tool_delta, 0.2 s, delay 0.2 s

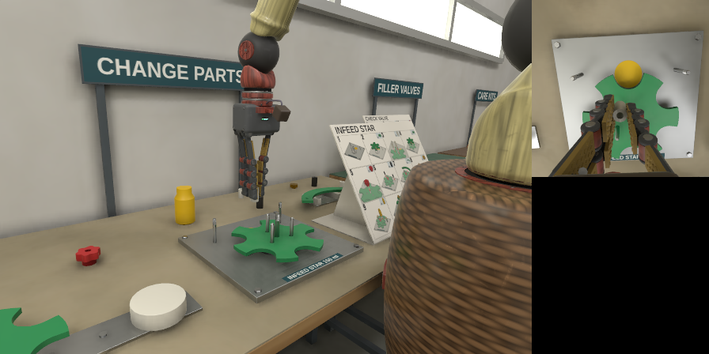R -20 186 672, -1 100 1, 77 1 64, 16. Base. Camera 1140, 1 23 97, 100 -2 0

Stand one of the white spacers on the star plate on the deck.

R477518519499498499493 B500500500
